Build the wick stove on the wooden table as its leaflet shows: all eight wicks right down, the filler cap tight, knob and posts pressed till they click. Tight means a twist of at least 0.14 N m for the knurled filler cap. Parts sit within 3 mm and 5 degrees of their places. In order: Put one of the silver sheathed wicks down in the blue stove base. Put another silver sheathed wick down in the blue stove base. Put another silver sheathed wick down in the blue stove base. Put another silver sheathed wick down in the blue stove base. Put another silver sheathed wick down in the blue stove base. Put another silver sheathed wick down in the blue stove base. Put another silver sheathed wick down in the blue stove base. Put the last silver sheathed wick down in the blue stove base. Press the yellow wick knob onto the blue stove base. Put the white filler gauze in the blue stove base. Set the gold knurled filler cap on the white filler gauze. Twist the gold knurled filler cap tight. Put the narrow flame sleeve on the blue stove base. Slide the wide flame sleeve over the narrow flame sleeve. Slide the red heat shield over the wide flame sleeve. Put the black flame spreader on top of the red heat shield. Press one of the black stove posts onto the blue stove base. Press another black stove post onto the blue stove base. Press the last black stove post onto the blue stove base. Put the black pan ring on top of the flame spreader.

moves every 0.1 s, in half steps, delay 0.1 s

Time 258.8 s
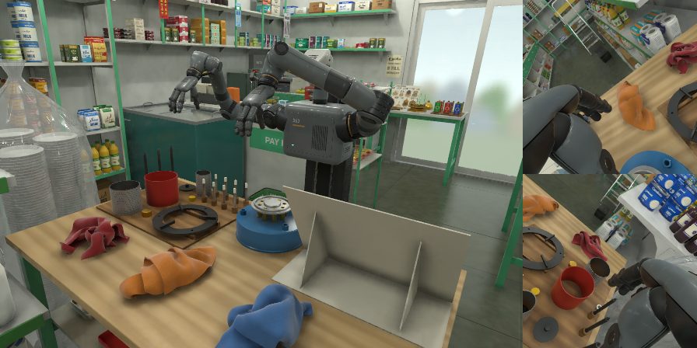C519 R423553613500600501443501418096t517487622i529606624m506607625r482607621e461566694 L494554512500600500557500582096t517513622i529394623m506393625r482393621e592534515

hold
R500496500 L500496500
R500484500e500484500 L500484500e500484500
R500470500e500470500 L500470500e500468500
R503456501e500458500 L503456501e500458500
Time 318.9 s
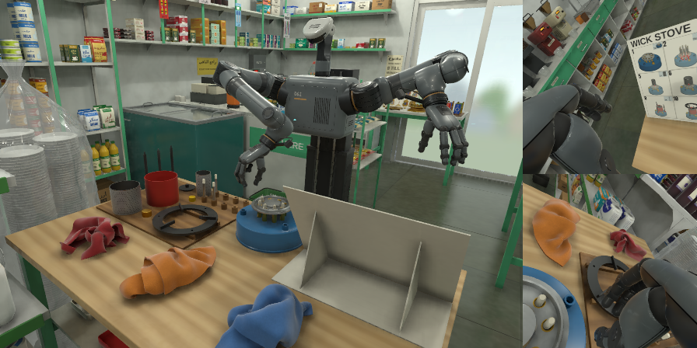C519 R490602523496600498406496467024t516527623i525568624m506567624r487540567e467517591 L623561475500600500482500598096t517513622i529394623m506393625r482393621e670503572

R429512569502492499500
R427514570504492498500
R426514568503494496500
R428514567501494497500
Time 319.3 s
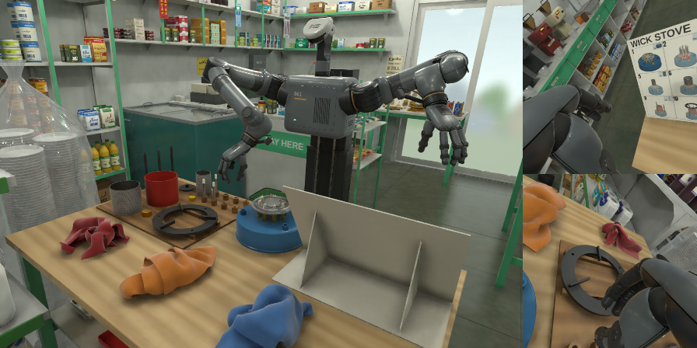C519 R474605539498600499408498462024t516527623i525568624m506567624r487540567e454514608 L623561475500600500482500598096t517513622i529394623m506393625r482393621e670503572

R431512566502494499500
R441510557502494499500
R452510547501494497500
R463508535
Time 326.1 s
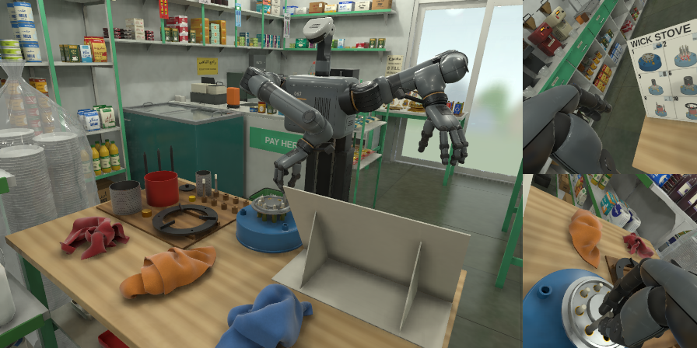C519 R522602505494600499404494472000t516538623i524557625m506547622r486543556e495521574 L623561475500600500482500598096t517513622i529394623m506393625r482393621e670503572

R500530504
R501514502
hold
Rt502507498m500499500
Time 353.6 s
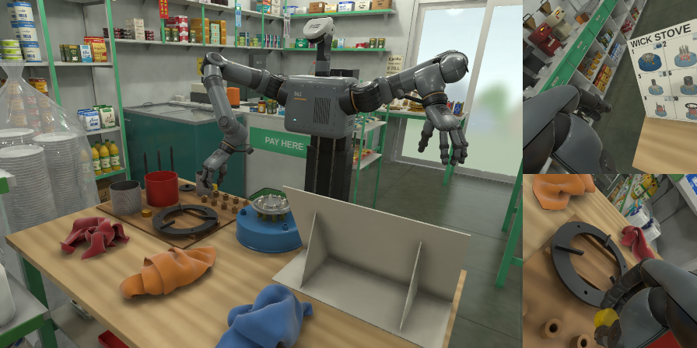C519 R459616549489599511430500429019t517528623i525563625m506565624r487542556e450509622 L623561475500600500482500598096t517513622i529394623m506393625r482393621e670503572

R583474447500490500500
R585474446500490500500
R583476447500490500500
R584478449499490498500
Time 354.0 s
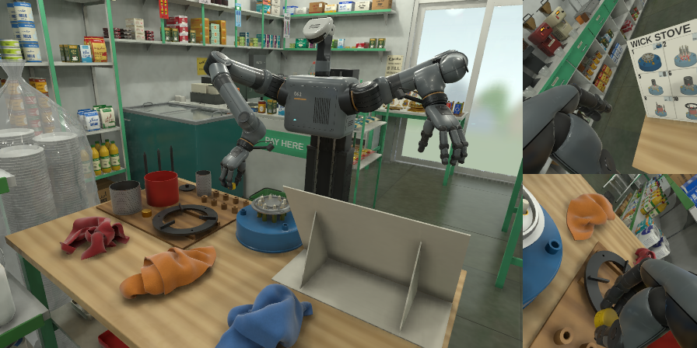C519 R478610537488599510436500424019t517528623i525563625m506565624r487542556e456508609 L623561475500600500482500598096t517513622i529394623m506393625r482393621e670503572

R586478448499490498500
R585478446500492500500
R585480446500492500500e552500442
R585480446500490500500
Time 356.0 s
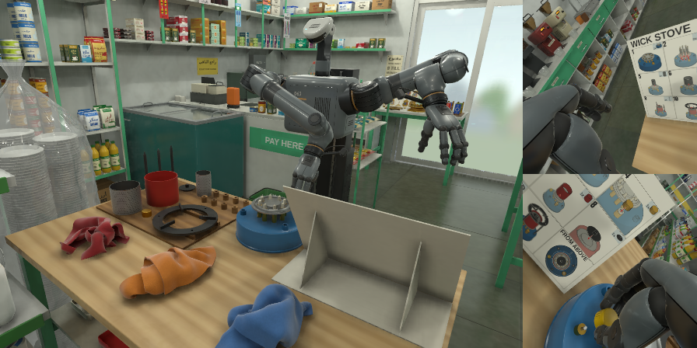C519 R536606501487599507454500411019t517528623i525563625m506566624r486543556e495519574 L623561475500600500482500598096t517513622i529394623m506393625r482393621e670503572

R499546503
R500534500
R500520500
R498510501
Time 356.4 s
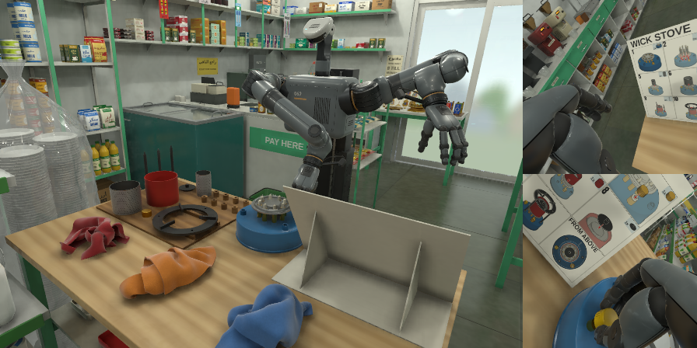C519 R536615501486599507454500411019t517528623i525563625m506566625r486543556e497524573 L623561475500600500482500598096t517513622i529394623m506393625r482393621e670503572

R501510502
R501512502
R500510500
hold
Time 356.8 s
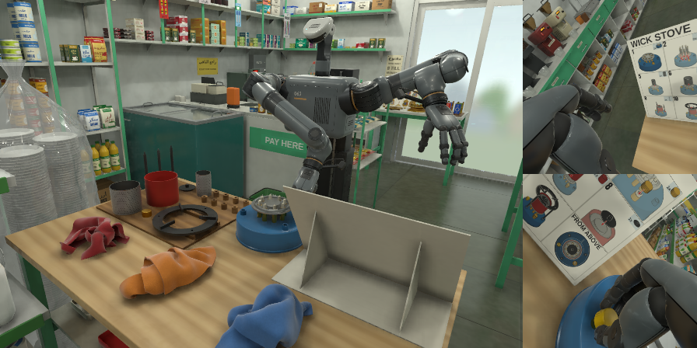C519 R536618501486599507455500411019t517528623i525563625m506566625r486543556e497526573 L623561475500600500482500598096t517513622i529394623m506393625r482393621e670503572

hold
hold
R498502501
R498506501
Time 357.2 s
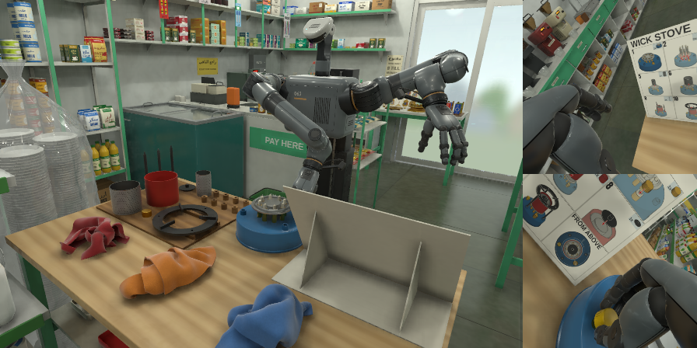C519 R536618501486599507455500411019t517528623i525563625m506566625r486543556e498526573 L623561475500600500482500598096t517513622i529394623m506393625r482393621e670503572

R500510500
R500514500
R498518501
R498522501
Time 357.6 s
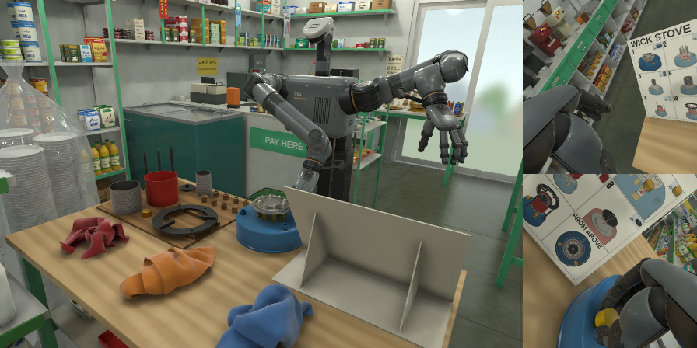C519 R536619501486599506454499411019t517529623i525562625m506565624r486543556e498527573 L623561476500600500482500598096t517513622i529394623m506393625r482393621e670503572

R498524501
R498524501
R498526501
R498528501
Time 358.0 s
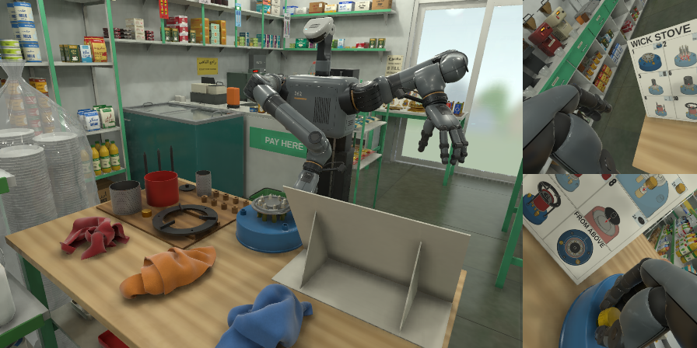C519 R536620501486599506454499411018t516529623i525562624m506565624r486543556e498528573 L623561476500600500482500598096t517513622i529394623m506393625r482393621e670503572

R498524501
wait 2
L497502495500500500500
hold
R498502496500500500500
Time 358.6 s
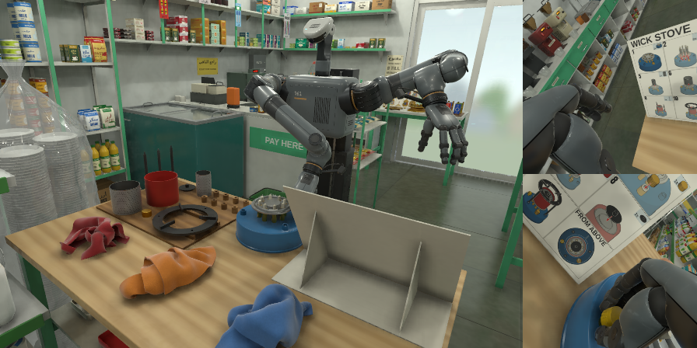C519 R536621501486599506454499411018t516528623i525561624m506565624r486543556e499529573 L623561476500600500482500598096t517513622i529394623m506393625r482393621e670503572

hold
Rm500492497
hold
hold
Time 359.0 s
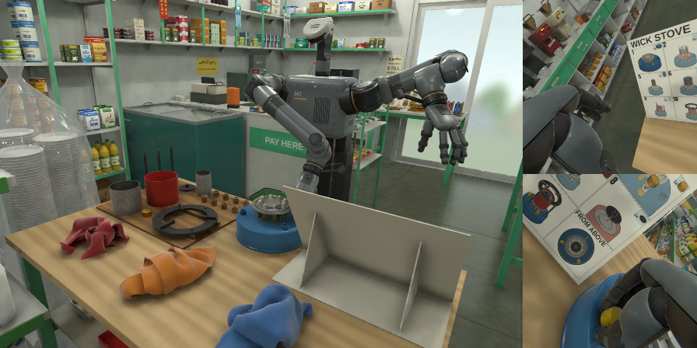C519 R536621501486599506454499411018t516528623i525560624m506565624r486543556e499528573 L623561475500600500482500598096t517513622i529394623m506393625r482393621e670503572

R499500498
hold
R499502498
L500500500
Rt502513496i500496498m500494498
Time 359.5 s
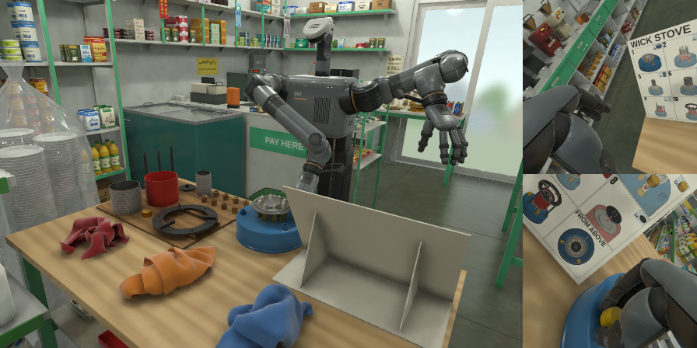C519 R536621501486599506454499411018t516528623i525561624m506565624r486543556e499528573 L623561475500600500482500598096t517513622i529394623m506393625r482393621e670503572

Rt501505499i500498499m500498499
Rt500499500i500501500m500501500
Rt500499500
Rt500499500i500502500m500502500
Rt500499500i500503500m500502500
Rt501496500i501507500m500505500r500500501
Rt501494500i501511501m500506501r500499505
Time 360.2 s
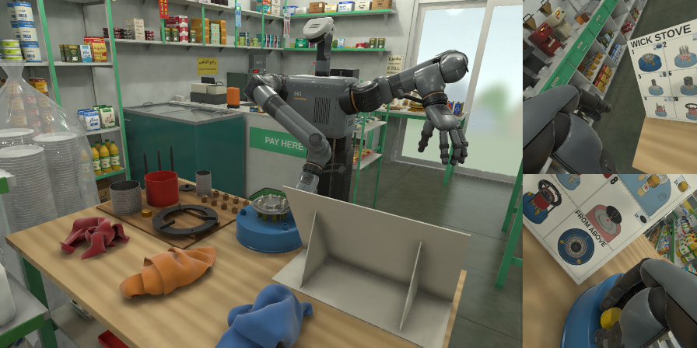C519 R536621500486599506454499411023t516525624i525563624m506567624r486543556e499528573 L623561475500600500482500598096t517513622i529394623m506393625r482393621e670503572

Ri501511501r500497506
Rt500498500i501510500r500498507
R500500500i501507500m500501500r500499505
R498494501503500501500t500501500r500500504
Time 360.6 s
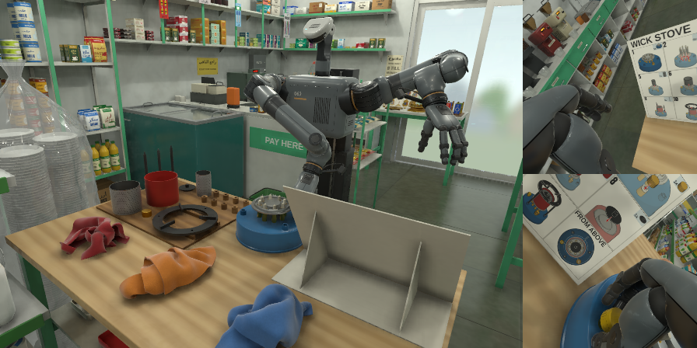C519 R536621500486599505454499411037t516519624i526574625m506572625r487540562e499528573 L623561475500600500482500598096t517513622i529394623m506393625r482393621e670503572

R497482504504500500500i500499501
R494458505502502499500i500496500
R486436509500506500500
R466424516500514500500
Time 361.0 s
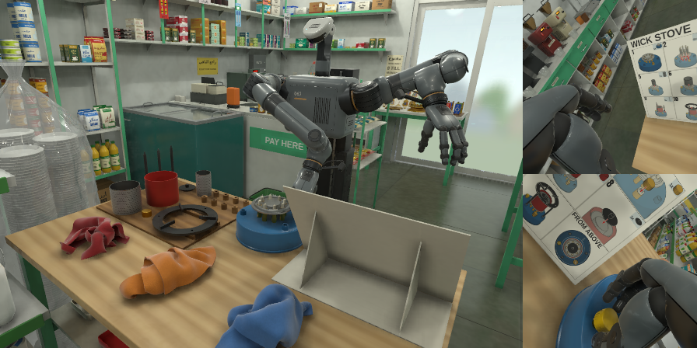C519 R536617501487599507454500411037t516520624i526576625m506573625r487540566e497525573 L623561475500600500482500598096t517513622i529394623m506393625r482393621e670503572

R446424526500518500500i500499500
R429434533501520502500
R419446538503522501500
R411456542503522501500
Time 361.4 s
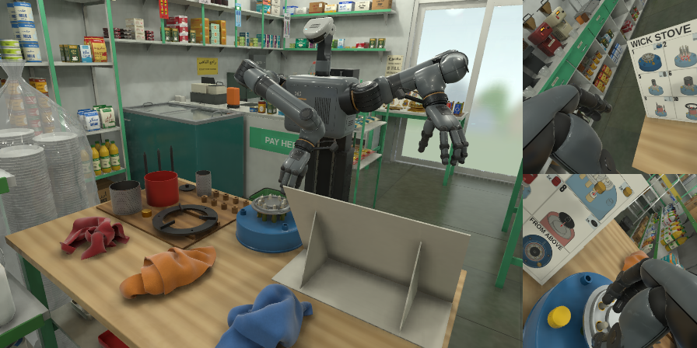C519 R525601506487599508443499418036t516520624i526573624m506573625r487540566e488514578 L623561475500600500482500598096t517513622i529394623m506393625r482393621e670503572

R410464543502522499500
R406470544502522499500
R404474545501522502500
R404476545501520502500
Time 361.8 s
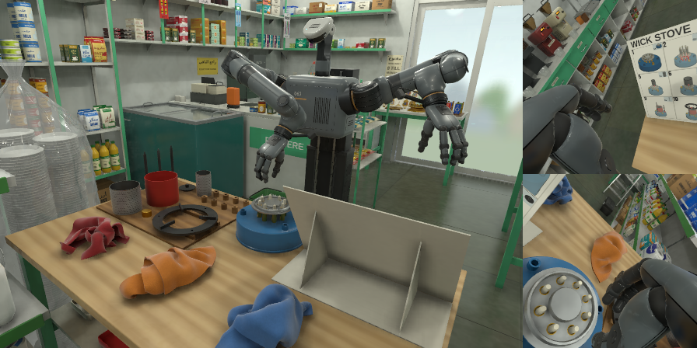C519 R506592516490599510431500428036t516520624i526573625m506573625r487540566e475506589 L623561475500600500482500598096t517513622i529394623m506393625r482393621e670503572

R406478544503520501500
R406480544503522501500
R406480544501522502500
R408478544500520500500
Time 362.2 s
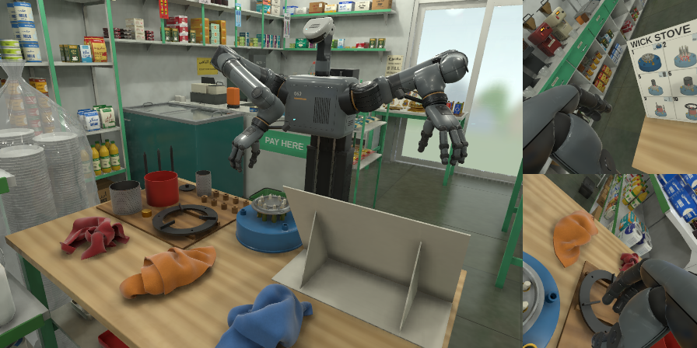C519 R485587526491599512420500440036t516520624i526573625m506573625r487540566e464502602 L623561475500600500482500598096t517513622i529394623m506393625r482393621e670503572

R406478544500520500500
R406478544501522502500
R407478546503522501500
R409478545502520499500
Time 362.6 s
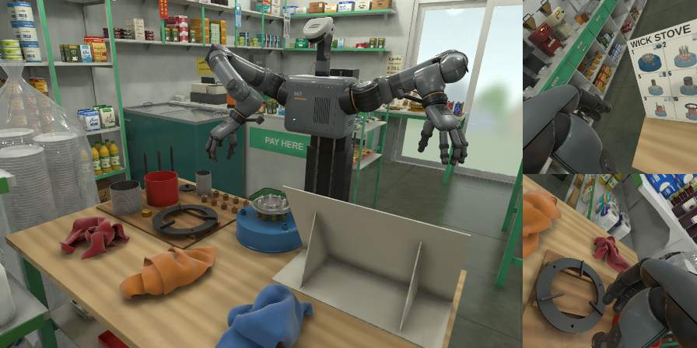C519 R464582536493599513411500454036t516520624i526573625m506573625r487540566e456500616 L623561475500600500482500598096t517513622i529394623m506393625r482393621e670503572

R406478544500520500500e484496556
R406478544501522502500e489494552
R408478544501522502500e490500549
R406478544501520502500e491502546
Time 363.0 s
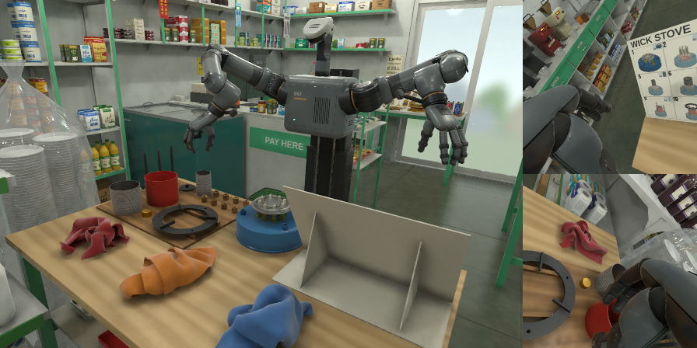C519 R444578546495599515405500468036t516520624i526573625m506573625r487540566e452500629 L623561475500600500482500598096t517513622i529394623m506393625r482393621e670503572

R406478544500520500500
R406478544500520500500
R407480546501522502500
R407478546501522502500
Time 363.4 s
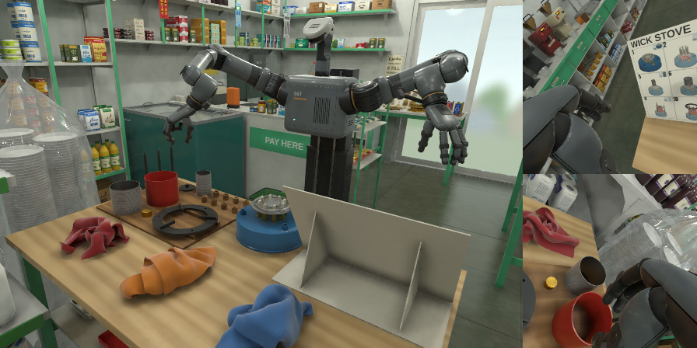C519 R423573556498599515401501483036t516520624i526573625m506573625r487540566e450501639 L623561475500600500482500598096t517513622i529394623m506393625r482393621e670503572

R408480544500520500500
R406486544500520500500
R406494544501520502500
R409510545501522502500e496510495
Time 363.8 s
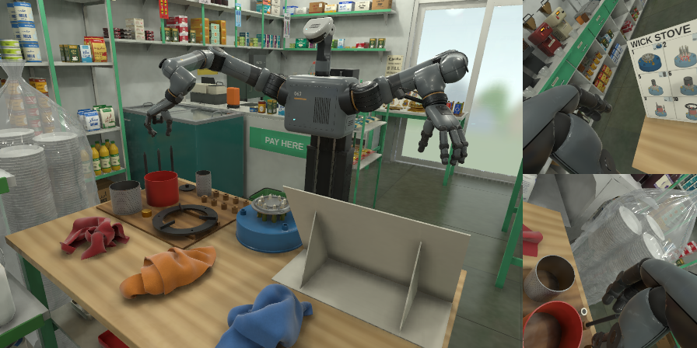C519 R402569566501599516400501500036t516520624i526573625m506573625r487540566e449503643 L623561475500600500482500598096t517513622i529394623m506393625r482393621e670503572

R414530543500522500500e494516487
R424550536498520501500e491524480
R433570532499520503500
R446584526501520502500
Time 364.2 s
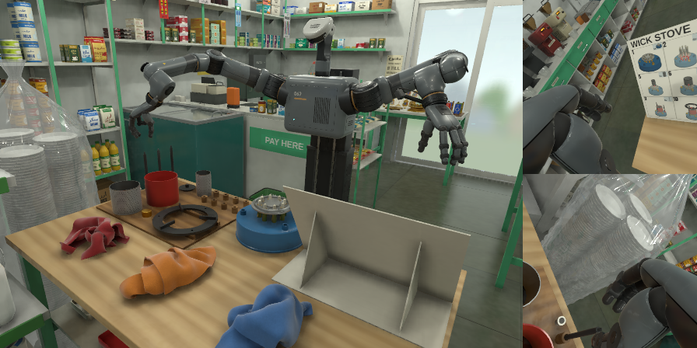C519 R383575576503599516401501516036t516520624i526573625m506573625r487540566e447507641 L623561475500600500482500598096t517513622i529394623m506393625r482393621e670503572

R457596521500520500500
R469602515498520501500
R478604510499520503500
R486604507501520502500
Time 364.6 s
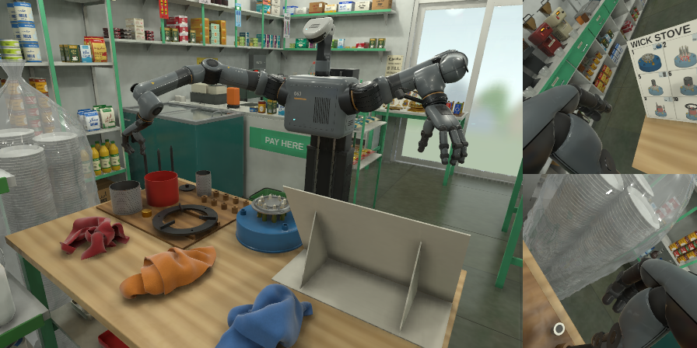C519 R373595581506599515405501531036t516520624i526573625m506573625r487540566e445517633 L623561475500600500482500598096t517513622i529394623m506393625r482393621e670503572

R491602504500520500500
R495590504498518501500
R497576504498514501500
R498556501500510500500
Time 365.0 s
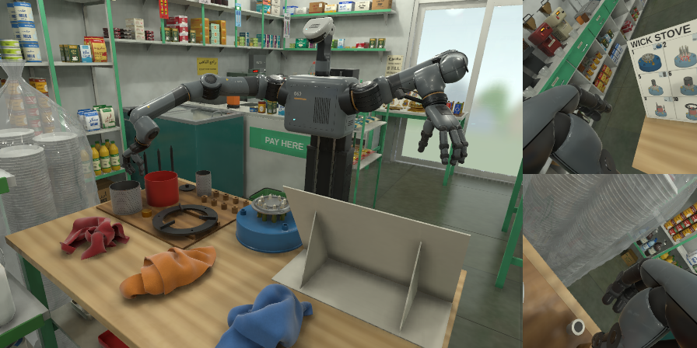C519 R371617582508599514411500545036t516520624i526573625m506573625r487540566e446532623 L623561475500600500482500598096t517513622i529394623m506393625r482393621e670503572

R500540500500508500500
R502520499
hold
hold
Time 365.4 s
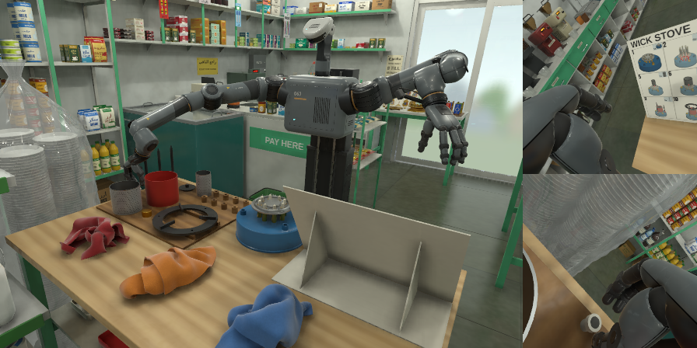C519 R370626582509599514414501551036t516520624i526573625m506573625r487540566e448541618 L623561475500600500482500598096t517513622i529394623m506393625r482393621e670503572

hold
R499514503t500502500i500498500m500497500
R500526504t500505500i500495500m500495500
R500532504m500495500
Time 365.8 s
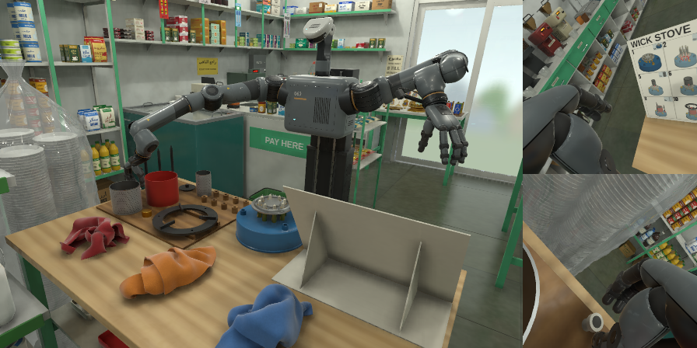C519 R370628582508599514414500550034t517521624i526572625m506572625r487540566e448542618 L623561475500600500482500598096t517513622i529394623m506393625r482393621e670503572

R500532500t500505500i500495500m500495500
R500524500t500504500i500495500m500495500
R500512500t500504500m500495500
Rt500504500i500495500m500495500
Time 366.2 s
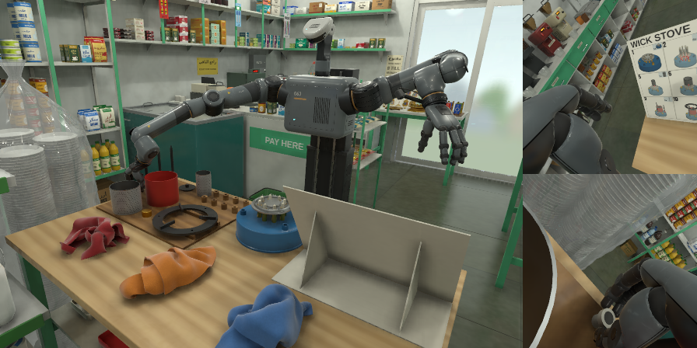C519 R370633583508599514414500550022t517527624i525566625m506565625r487540566e449547616 L623561475500600500482500598096t517513622i529394623m506393625r482393621e670503572

Rt500505500i500495500m500494500
R500500500t500499500i500501500m500494500
Rt501503499i500499499m500499499
Rt501508498i500497499m500499498r500500499
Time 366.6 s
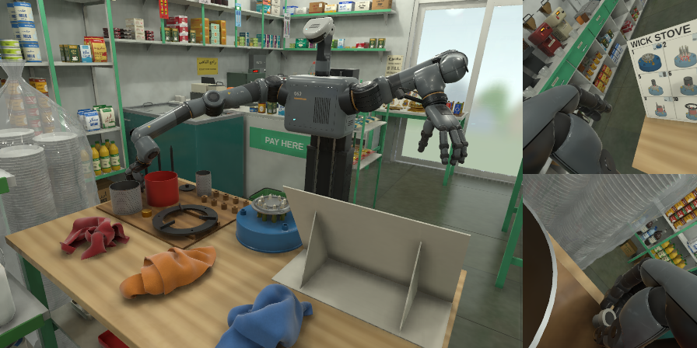C519 R370634583508599514414500550018t516527624i525564625m506560626r487540566e450548616 L623561475500600500482500598096t517513622i529394623m506393625r482393621e670503572

Rt501511497i500495499m500498498r500500497
R500498500t500509498
R500482500t500507498r500500497
R500462500r500500497
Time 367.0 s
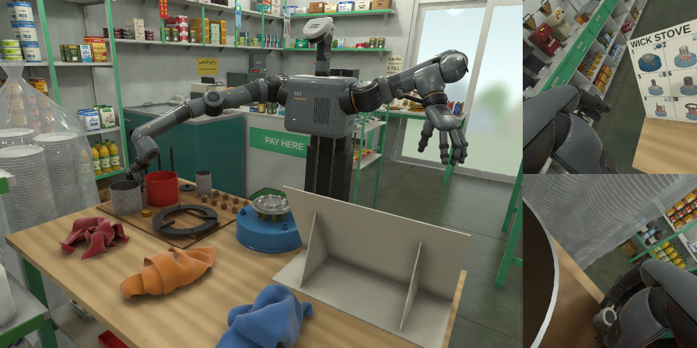C519 R370633582508599514414500550016t517530623i525564625m506561625r487541564e450548616 L623561475500600500482500598096t517513622i529394623m506393625r482393621e670503572

R498442501
R500426500500498500500t501508499r500500497
R504408498500494500500m500496499
R505398497500492500500t501508498r500501497
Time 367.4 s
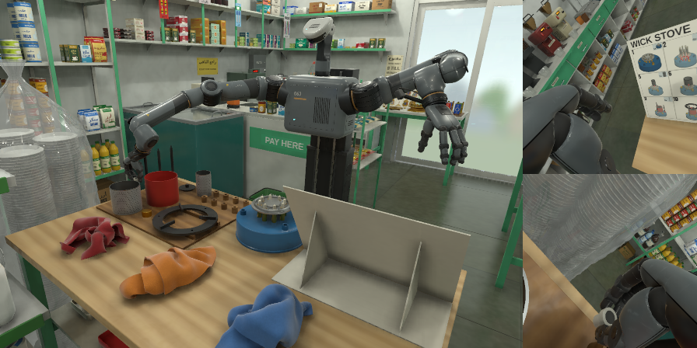C519 R370620582508599514413500549016t516529624i525564625m506561624r487541560e446537620 L623561475500600500482500598096t517513622i529394623m506393625r482393621e670503572

R509394496500492500500t501509497i500495498m500496498
R514396496502492499500t501510497i500494498r500501498
R519398493502492499500m500495498r500501498e506434526
R525400488500492500500
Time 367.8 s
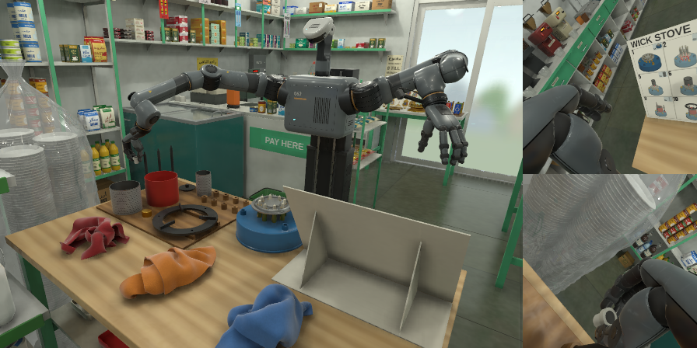C519 R373597582507599514410500544016t516529623i525563624m506561624r487542557e445522629 L623561475500600500482500598096t517513622i529394623m506393625r482393621e670503572

R534402484500492500500r500501499
R546410480502494499500
R559428474502494499500
R571450468502492499500
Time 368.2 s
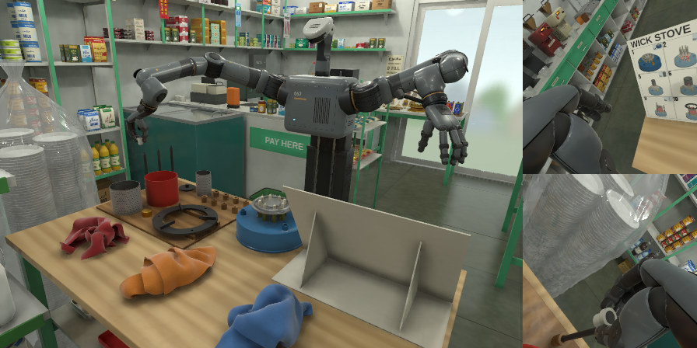C519 R382577578506599514408500538016t516529623i525563624m506561624r486543556e447509635 L623561475500600500482500598096t517513622i529394623m506393625r482393621e670503572

R582476463502492499500
R590498462499494498500
R592516461499494498500
R592526461502492499500
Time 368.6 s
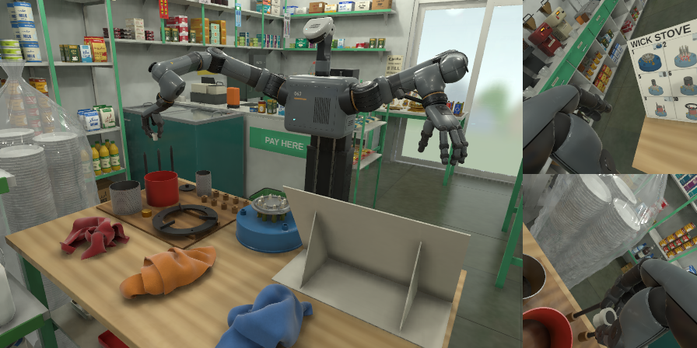C519 R400573570505599514406500533016t516529623i525563624m506561624r486543556e449504637 L623561475500600500482500598096t517513622i529394623m506393625r482393621e670503572

R592528461502492499500
R594528460499492498500e507494468
R592528461499492498500e509494463
R594528460500492500500
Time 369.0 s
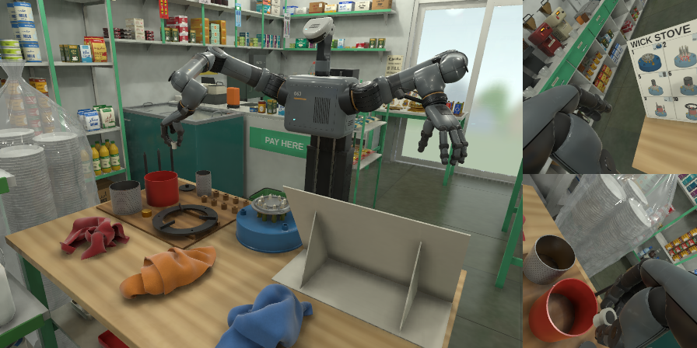C519 R421579561504599515404500527016t516529623i525563624m506561624r486543556e450503632 L623561475500600500482500598096t517513622i529394623m506393625r482393621e670503572

R594528460502492499500
R592528461501492497500
R592528461499492498500
R593528463499492498500
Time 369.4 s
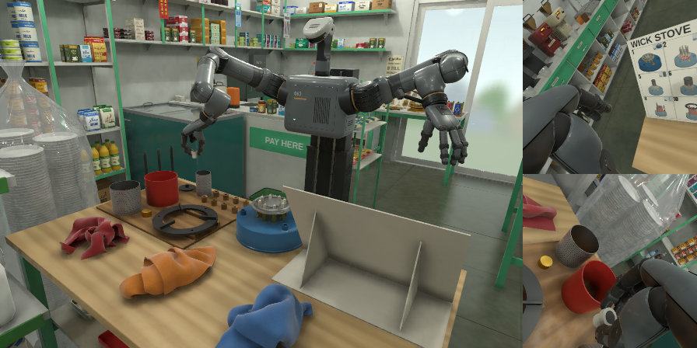C519 R441585552503599516402500521016t516529623i525563624m506561624r486543556e452503621 L623561475500600500482500598096t517513622i529394623m506393625r482393621e670503572

R593528463499492498500
R592526461500492500500e530508437
R592528461500492500500e535510435
R592528461499492498500
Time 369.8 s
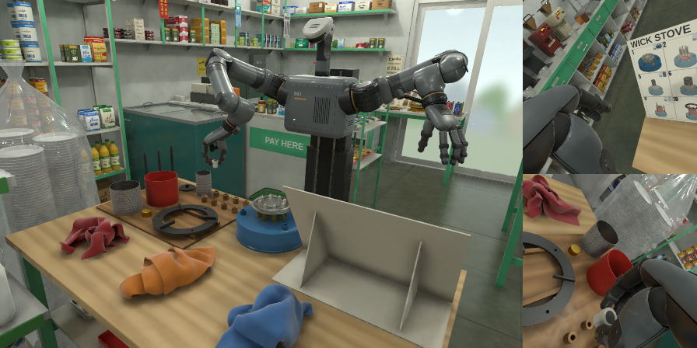C519 R462591543502599516401500515016t516529623i525563624m506561624r486543556e457505608 L623561475500600500482500598096t517513622i529394623m506393625r482393621e670503572

R592526461499492498500
R593526463500492500500
R591526464500494500500
R588526463499494498500
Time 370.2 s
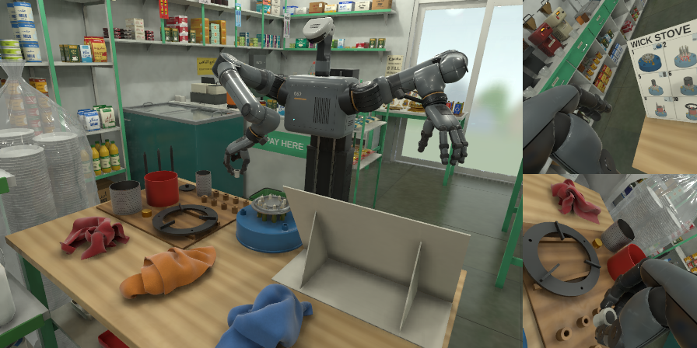C519 R482597535501599516400500509016t516529623i525563624m506561624r486543556e467510594 L623561475500600500482500598096t517513622i529394623m506393625r482393621e670503572

R578524468499492498500
R563520475
R546514480498496501500
R532508487
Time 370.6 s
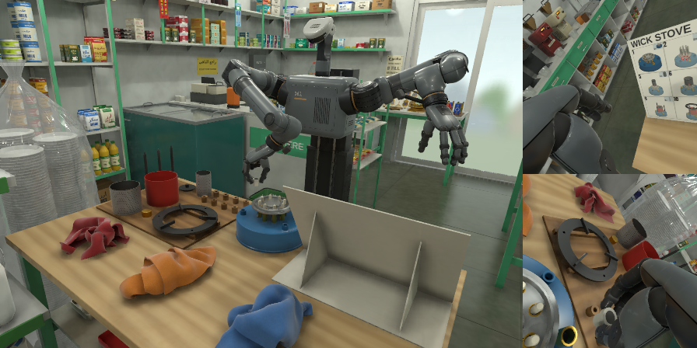C519 R498602528501599516400500505016t516529623i525563624m506561624r486543556e477515584 L623561475500600500482500598096t517513622i529394623m506393625r482393621e670503572

R515504495
R504500498499498498500
hold
R498500501
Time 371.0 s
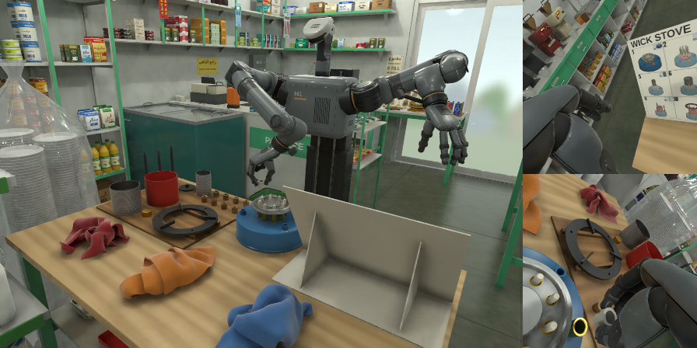C519 R501603526501599516400500504016t516529623i525563624m506561624r486543556e480517581 L623561475500600500482500598096t517513622i529394623m506393625r482393621e670503572

hold
hold
R502526499
R502550499
